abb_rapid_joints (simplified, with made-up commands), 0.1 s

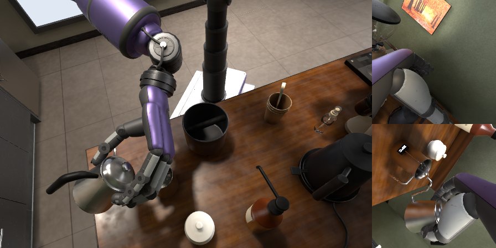R joints 105 1 -111 80 33 -63 2, 989 70 218, 84 -49 -24, 41 85 -33, 89, tips 27 28 218, 37 144 219, 7 143 220, -22 137 213, -48 152 191. L joints 10 96 30 144 55 -99 160, 612 605 516, 92 -10 -37, -5 -99 13, 168, tips 26 19 216, 37 -182 218, 7 -183 219, -22 -184 213, -49 -181 180. Torso joints 472. Camera 1045 343 721, -45 -28 -85, -41 91 -8
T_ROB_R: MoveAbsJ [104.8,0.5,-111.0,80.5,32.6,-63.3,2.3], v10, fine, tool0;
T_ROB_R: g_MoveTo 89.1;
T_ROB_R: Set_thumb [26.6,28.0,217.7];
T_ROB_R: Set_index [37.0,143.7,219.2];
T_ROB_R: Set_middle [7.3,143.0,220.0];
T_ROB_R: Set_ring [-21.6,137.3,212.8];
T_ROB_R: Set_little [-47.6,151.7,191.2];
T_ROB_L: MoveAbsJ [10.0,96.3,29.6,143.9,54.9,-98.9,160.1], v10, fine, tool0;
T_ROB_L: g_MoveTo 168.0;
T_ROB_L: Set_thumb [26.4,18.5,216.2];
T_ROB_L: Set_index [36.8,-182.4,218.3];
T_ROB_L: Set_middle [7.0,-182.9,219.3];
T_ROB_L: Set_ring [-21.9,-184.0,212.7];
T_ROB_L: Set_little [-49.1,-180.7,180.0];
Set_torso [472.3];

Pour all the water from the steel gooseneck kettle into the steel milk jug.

T_ROB_R: MoveAbsJ [105.2,0.0,-112.0,80.9,31.5,-64.1,3.2], v40, fine, tool0;
T_ROB_R: g_MoveTo 74.7;
T_ROB_R: Set_thumb [25.0,55.8,212.8];
T_ROB_R: Set_index [35.9,126.7,217.7];
T_ROB_R: Set_middle [7.8,131.6,218.3];
T_ROB_R: Set_ring [-21.7,137.4,212.8];
T_ROB_R: Set_little [-47.7,151.7,191.2];
T_ROB_L: MoveAbsJ [10.1,96.2,29.5,144.1,54.9,-99.1,160.0], v10, fine, tool0;
T_ROB_L: Set_thumb [26.3,18.5,216.2];
